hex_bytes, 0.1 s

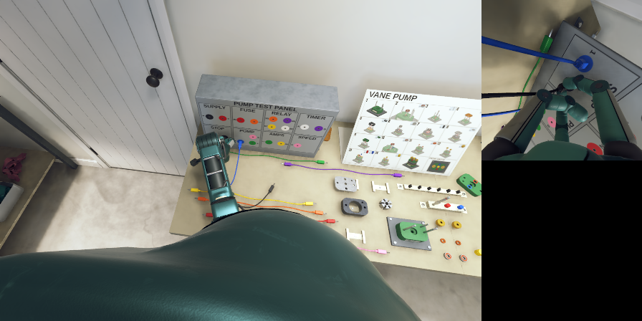R -69 759 512, 13 61 78, 9 -80 60, 20, tips 0 29 105, 10 6 148, -12 7 149. Base. Head 18 61. Camera 1689, 0 87 49, 100 0 0

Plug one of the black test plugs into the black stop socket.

80281381B800800800F73800800800800800800800800800800800800800800
